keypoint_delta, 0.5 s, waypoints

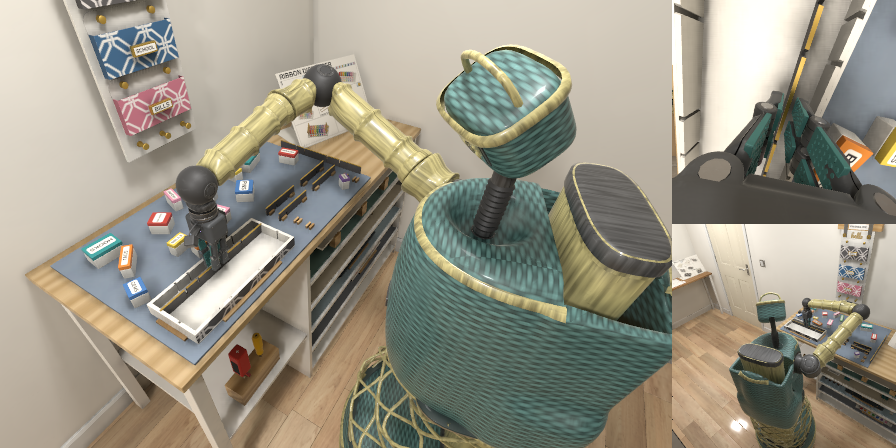R -293 708 668, 0 100 -1, -86 0 51, 14. Base. Camera 768, 2 66 75, 100 -3 0

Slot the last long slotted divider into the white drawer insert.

R520470560501500491499500509 B500500500
